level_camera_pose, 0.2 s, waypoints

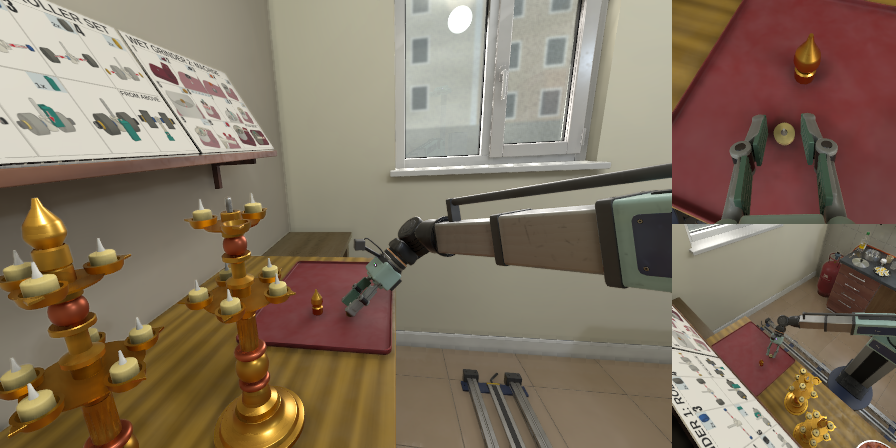R 15 371 658, -73 67 -13, -17 0 99, 35. Camera 403, -1 25 97, 100 6 0
R504593414427567487483500599035

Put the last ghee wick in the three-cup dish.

R504593414427567487483500599019
